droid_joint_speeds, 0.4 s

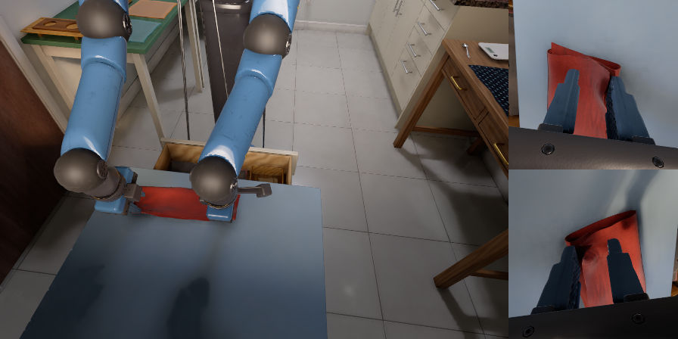R joints -10 39 36 3 -95 -81, 549 -119 153, -34 0 -94, -94 -1 34, 30. L joints -11 36 42 4 -97 -79, 538 108 154, -34 0 -94, 94 0 -34, 30. Torso joints 757. Base. Camera 892 199 727, -65 -5 -76, -11 99 3

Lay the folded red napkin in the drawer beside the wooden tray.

[0.00, -0.01, 0.06, -0.01, 0.01, 0.00, 0.68, 0.00, -0.01, 0.04, -0.02, 0.01, 0.01, 0.68, 0.000, 0.000, 0.000, 0.000]
